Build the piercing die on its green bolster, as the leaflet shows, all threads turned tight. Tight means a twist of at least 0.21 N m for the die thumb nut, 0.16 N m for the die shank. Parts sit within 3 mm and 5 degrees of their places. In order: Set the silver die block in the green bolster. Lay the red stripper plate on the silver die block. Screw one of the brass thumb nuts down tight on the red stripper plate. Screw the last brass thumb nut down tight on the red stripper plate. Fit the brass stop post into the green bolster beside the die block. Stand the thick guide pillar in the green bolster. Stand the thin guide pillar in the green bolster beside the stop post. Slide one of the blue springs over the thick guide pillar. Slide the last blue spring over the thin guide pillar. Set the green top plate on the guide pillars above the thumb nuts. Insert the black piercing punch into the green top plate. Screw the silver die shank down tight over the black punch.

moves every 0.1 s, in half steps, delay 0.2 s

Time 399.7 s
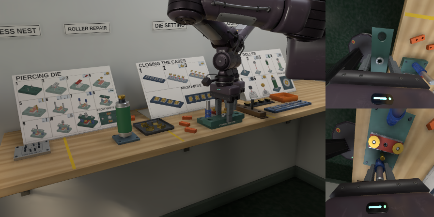C516 R575584538500600500428500569027e621477583 L555577482500600500452500588048e520479424

R502500499500500500512 L502496499
R502498499 L502498499
R502486499
R502470499
R504442498e515466499
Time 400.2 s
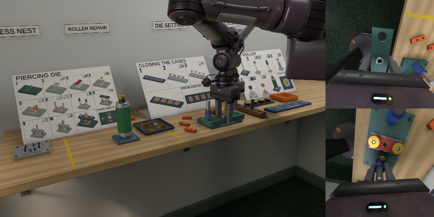C516 R575584538500600500428500569038e621476583 L555578482500600500452500588048e520479424

R504418500e524454498 L504492500
R509404509500504500500e539452501 L505490509
R520408519500510500495e551458506 L506484524
R541446546500522500500 L509476545
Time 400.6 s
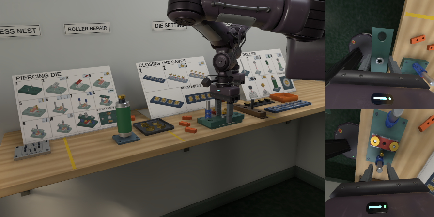C516 R575570538500600500428500570039e627467583 L555578482500600500452500588048e520479425

R561490574500532500500 L511468567500502500500
R570516587499538498500 L514464584e522460577
R571522589500538500500 L515458594501502502500e527458583
R571524584502538499500 L515456594501504502500e531472581
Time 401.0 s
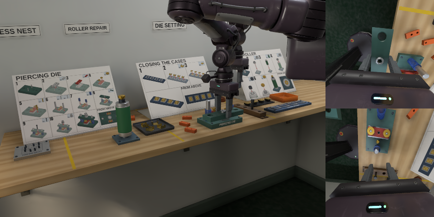C516 R585561550500600500443500582034e647468589 L556573493501600500453500588048e522474438

R569524581502538499500 L514458593e532480576
R564522575502536499500 L513458591502502499500e535486572
R554516566502532499500 L512460589502502499500e543478570
R539512547502522499500 L510476577e550472566
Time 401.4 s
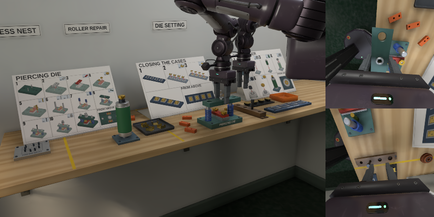C516 R600567569500600500469500595034e669478591 L559566515500600499454500589048e529470455

R526508527500512500500 L509492561501502502500e542486557
R512502509500506500500 L505506534e522504536
L499514507e507510517
L497510495e501508506
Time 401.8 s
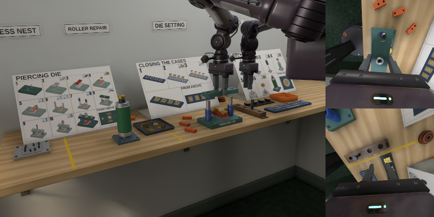C516 R608570579500600499483501598034e678482590 L562563531500600499456500590048e537467467

R500496496502500499500 Le502502504
hold
hold
hold
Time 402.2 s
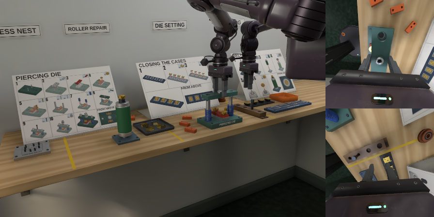C516 R607570579500600500483500599034e677482590 L561566531500600500456500590048e537468467

hold
R499498494 L499492494
R498496492 L498492492
hold
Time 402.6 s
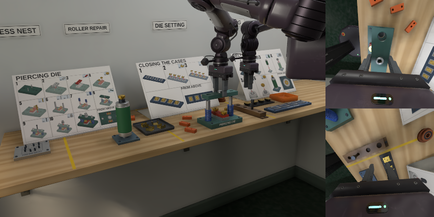C516 R607570579500600500483500599034e677482590 L561566532500600500456500590048e537468467

hold
hold
hold
R501498497 L501496497
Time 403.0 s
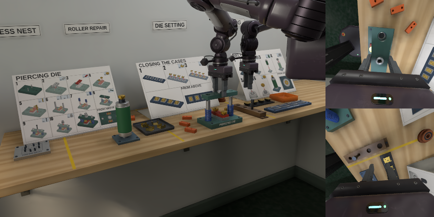C516 R607570579500600500483500599034e677481590 L561566531500600500456500590048e537468467

L500500496
L502504495
L503504496
L501504497
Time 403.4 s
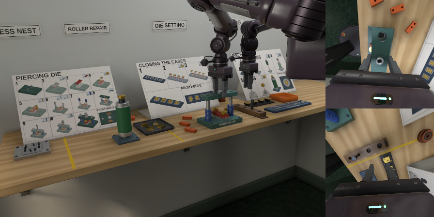C516 R607570579500600500483500599034e677481590 L561567531500600500456500590048e536469467

L501504497
L503504496
L503504496
L501502497
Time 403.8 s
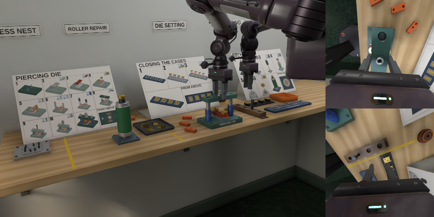C516 R607570579500600500483500599034e677481590 L561570531500600500456500590048e536470468

L501502497
L501504497
L503504496
L503504496
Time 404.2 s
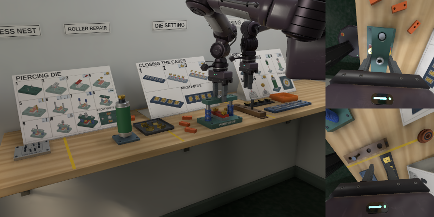C516 R607570579500600500483500599034e677481590 L561572531500600500456500590048e536472468

L501504497
L500504496
L500502496
L503502496
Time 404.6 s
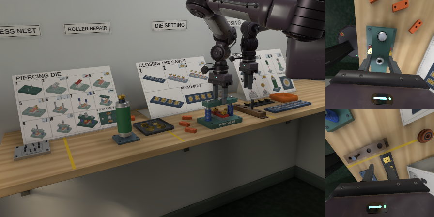C516 R607570579500600500483500599034e677481590 L561575531500600500456500590048e536473469

L501504497
L501504497
L501502497
L503502496
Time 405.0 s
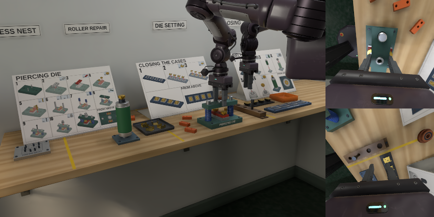C516 R607570579500600500483500599034e677481590 L561577531500600500456500590048e536475469

L503504496
L501492497
hold
hold
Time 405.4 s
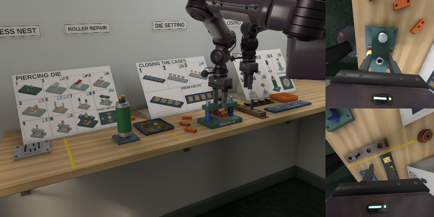C516 R607570579500600500483500599034e677481590 L561578531500600500456500590048e536475469

hold
hold
hold
L503496496500500500511
R502498495 L501502497
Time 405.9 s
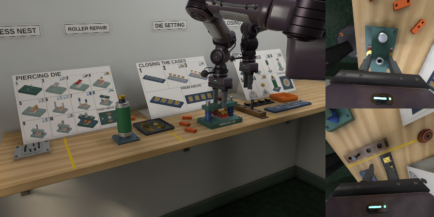C516 R607570579500600500483500599034e677481590 L561578531500600500456500590048e536475469

R501500486500496500500 L501490497
R501502472500490500500 L500472496
R500504450500482500500 L498438492502498499500
R499508428500476500500 L490422478500496500500
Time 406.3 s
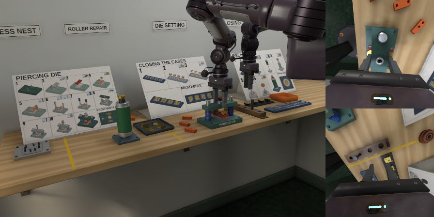C516 R607570576500600500480500598034e676481590 L561576531500600500456500590058e536474469

R498508417500472500500 L472446445500490500500
R498508421500474500500 L452478417500482500500e459486422
R497506440500480500500 L442500402500478500500e457494409
R499504462500488500500 L441510400499478498500e462502407
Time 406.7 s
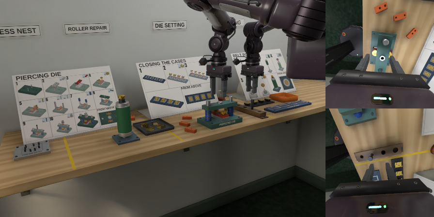C516 R607572560500600500461500592034e668479591 L555564521500600500449499586059e530468456

R501502481 L443512401499478498500e469506403
L444512403500480500500
L444512403500480500500
L444512403498478501500
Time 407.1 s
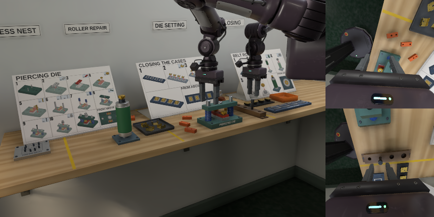C516 R606573555500600500456500590034e664478592 L542567500500600501435500576059e523469433

R501498497500498500500 L445512407498480501500e500510409
L452512417500482500500e507506417
L467506440500486500500e507510442
R502498499 L481504465498492501500
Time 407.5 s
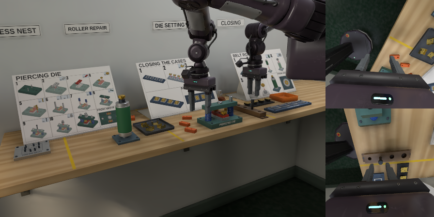C516 R606573555500600500456500590034e665478592 L530570480500600501424500565059e523471412

L491502484
hold
L502498499
hold
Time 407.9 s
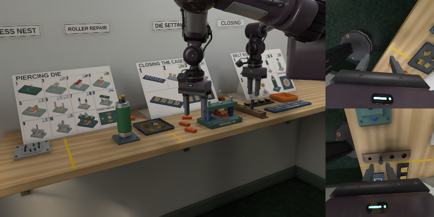C516 R607573555500600500456500590034e665478592 L527570475500600500422500563059e523473407

hold
hold
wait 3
R500506500 L502498499
R499514503
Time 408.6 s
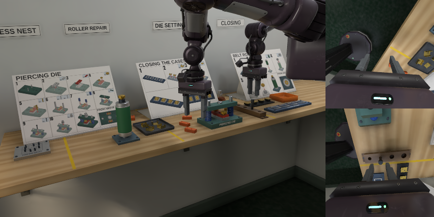C516 R607573555500600500456500590034e665478592 L527570475500600500422500563059e523472407

R499526503
R501534502
R502528499
R502518499501500502500
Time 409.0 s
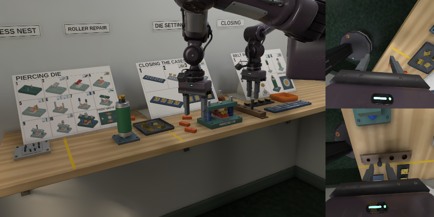C516 R606578556501600500456500590034e663480592 L528570475500600500422500563059e523472407

Re498512501
hold
hold
hold
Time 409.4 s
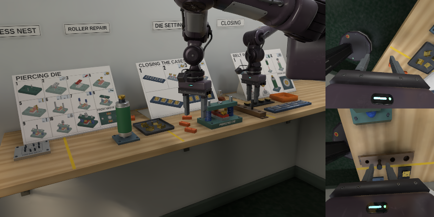C516 R606581556500600500456500590034e663482592 L528570475500600500422500563059e523472407

hold
L502500499
R502500499
hold
hold
hold
R502498499500500500466
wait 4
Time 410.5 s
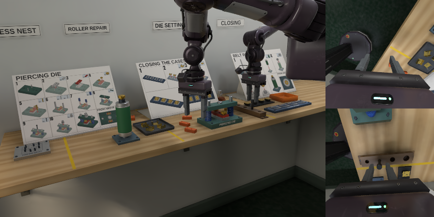C516 R606581556500600500456500590029e663482592 L528570476500600500422500563059e523472408

hold
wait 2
R502492499
R502480499
R498464496
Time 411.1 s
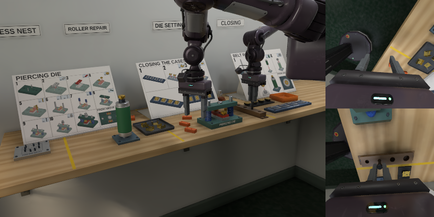C516 R606581556500600500456500590015e663482592 L528570476500600500422500563059e523472408

R494448494
R483442489
R467448482
R458456477
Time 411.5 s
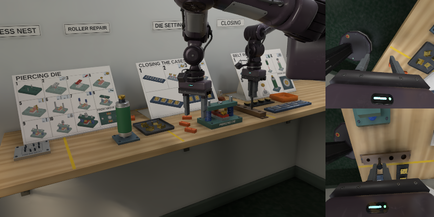C516 R605572556500600500456500590015e664479592 L528570476500600500422500563059e523472408

R453458476e443460492
R453458476e444446485
R455458477e449450482
R457458476e451462481
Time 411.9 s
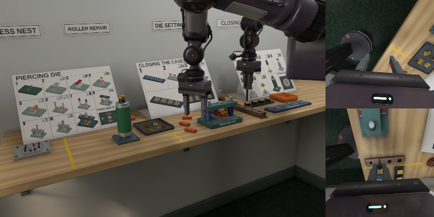C516 R595562551500600500456500590015e652469590 L527570476500600500422500563059e523472408

R456458474e455458477
R454460475e454452470
R452460474500498500500e452462471
R443470467500490500500e442474473
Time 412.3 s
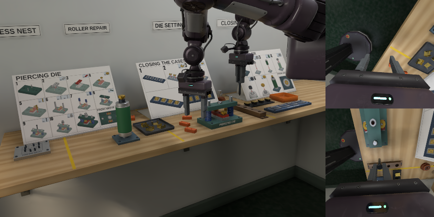C516 R585553546500600500456500590015e642460585 L528570475500600500422500563059e523472408

R435486460500480500500e427484467
R430504456500470500500e421492464
R435524456498462501500e423502463
R448530463499464503500
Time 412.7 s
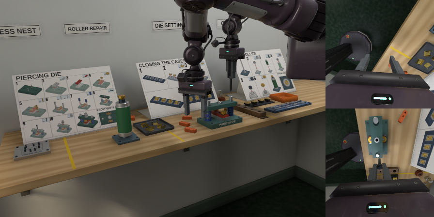C516 R572549538501600500446500584015e627455577 L528570475500600500422500563059e523472408

R466524475501474502500
R486512487501486502500
R498504496
R503500501498498501500
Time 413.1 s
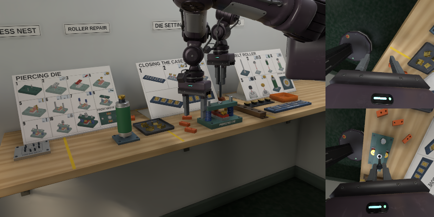C516 R561554531501600500428500570015e617456572 L527570475500600500422500563059e523472407

hold
hold
R504500500
R506504499
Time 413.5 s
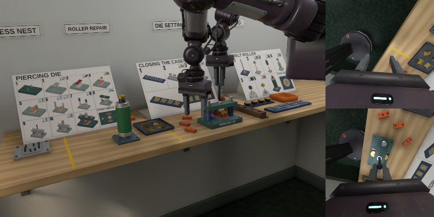C516 R561555531500600500427500569015e617457572 L528570475500600500422500563059e523472407

R506508499
R504510500
R503512501
R503510501
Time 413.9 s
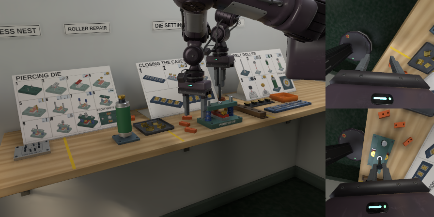C516 R561556531500600500427500569015e617458572 L527570475500600500422500563059e523472407

R503510501
R504510500
R504510500
R503510501
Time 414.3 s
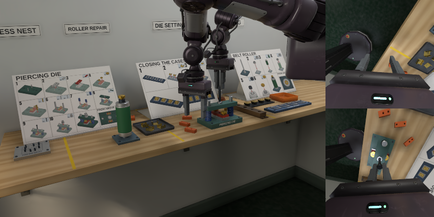C516 R561559531500600500427500569015e616459573 L527570475500600500422500563059e523472407

R502510499
R502510499
R502510499
R502508499
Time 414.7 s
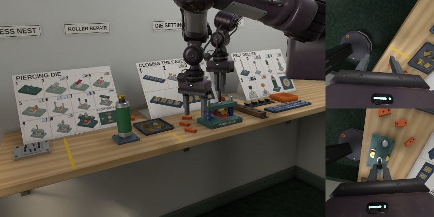C516 R561561531500600500427500569015e615460573 L527570475500600500422500563059e523472407

R502508499
R503510501
R503510501
R503510501
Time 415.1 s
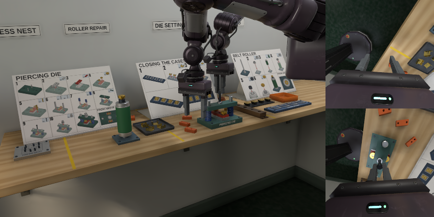C516 R561564531500600500427500569015e614462573 L527570475500600500422500563059e523472407

R502510499
R502510499
R502510499
R502510499
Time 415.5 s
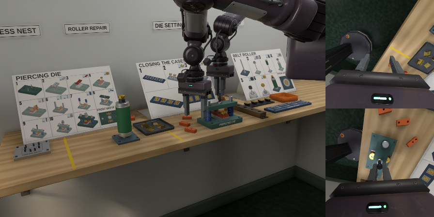C516 R561566531500600500427500569015e613463573 L527570475500600500422500563059e523472407

R502510499
R502510499
R502510499
R502510499
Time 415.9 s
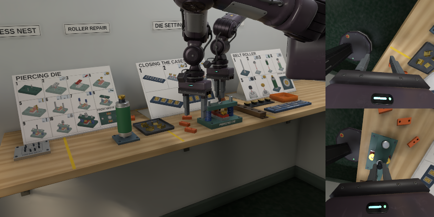C516 R561569531500600500427500569015e612465573 L527570475500600500422500563059e523472407

R502510499e493502495
R502510499
R502508499
R502508499
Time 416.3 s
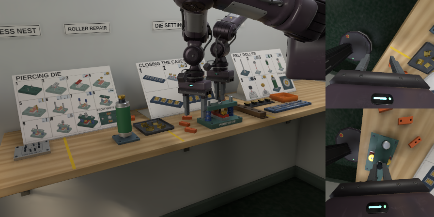C516 R561571531500600500427500569015e611465573 L527570475500600500422500563059e523472407

R502498499
hold
hold
hold
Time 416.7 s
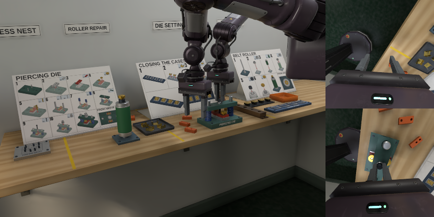C516 R561572531500600500427500569015e611466573 L527570475500600500422500563059e523472408

hold
hold
R502498499500500500512
hold
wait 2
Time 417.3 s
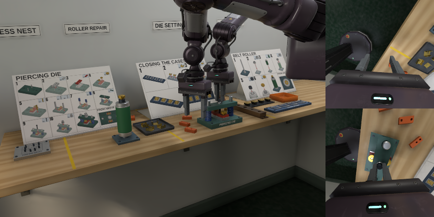C516 R561572531501600500427500569015e611466573 L527570475500600500422500563059e523472407

hold
R503492501
R503480501501500502519
R508472519501512502500
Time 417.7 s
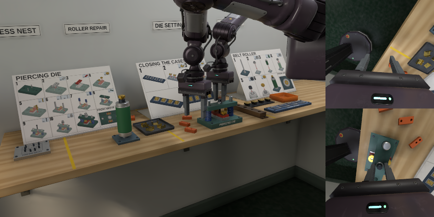C516 R561571531500600500427500569027e611465573 L527570475500600500422500563059e523472407

R518470545500528500500
R524480573500546500500
R530494596500560500500e564508542
R533502605500566500500e565514540
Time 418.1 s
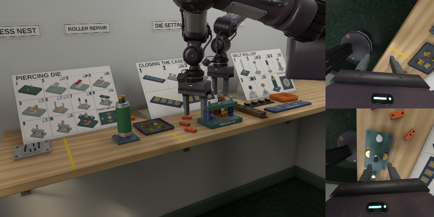C516 R564566540500600500443499582046e620464578 L527570475500600500422500563059e523472407

R532504608500568500500e565516535
R532504608500568500500e562518530
R533504605500568500500e559518525
R533504605500568500500e552518520
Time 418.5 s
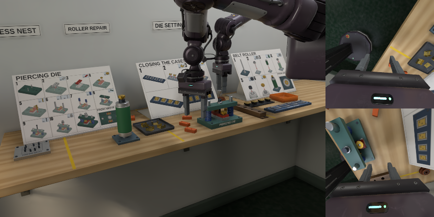C516 R570567564500600500491500600046e635467586 L528570476500600500422500563059e523472407

R534504607502568499500
R533504605502568499500
R533504605502566499500
R531502606500566500500e522514506
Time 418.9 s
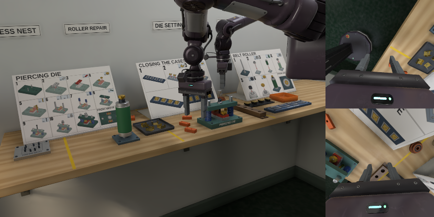C516 R577568587500600500542500591046e646472590 L528570475500600500422500563059e523472407

R530504604501564502500e509514504
R525510605503548501500e495514503
R518520604502528499500
R511526603502512499500e462530502
